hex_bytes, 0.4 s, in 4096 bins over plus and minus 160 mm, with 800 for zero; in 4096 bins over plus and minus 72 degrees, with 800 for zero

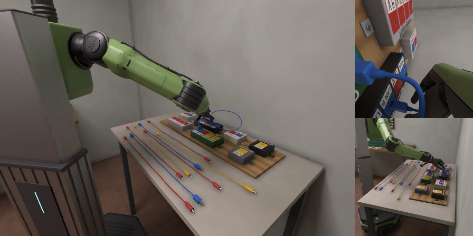R 196 364 962, 72 58 37, -42 -5 90, 11, tips 14 29 124, 15 65 125, 7 44 69, -10 40 64. Base. Camera 1258, -1 36 93, 100 2 0

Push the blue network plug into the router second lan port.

8298038228187F1810FFF80183B7FF8057C9802800800800800800800800800800
